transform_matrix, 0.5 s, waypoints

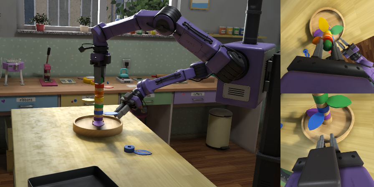R 584 188 54, 30 77 -56, 93 -36 0, 20. L 625 290 233, 0 0 -100, 9 -100 0, 29. Camera -253 1569 543, 45 -86 -23, -88 -47 6
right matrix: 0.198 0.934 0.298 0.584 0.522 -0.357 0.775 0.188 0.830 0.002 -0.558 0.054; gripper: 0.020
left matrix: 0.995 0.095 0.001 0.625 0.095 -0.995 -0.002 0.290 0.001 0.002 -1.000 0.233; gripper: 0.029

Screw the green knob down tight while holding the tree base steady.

right matrix: 0.202 0.934 0.293 0.585 0.538 -0.356 0.764 0.188 0.818 0.003 -0.575 0.044
left matrix: 0.993 -0.115 0.000 0.628 -0.115 -0.993 -0.002 0.290 0.000 0.002 -1.000 0.232; gripper: 0.044
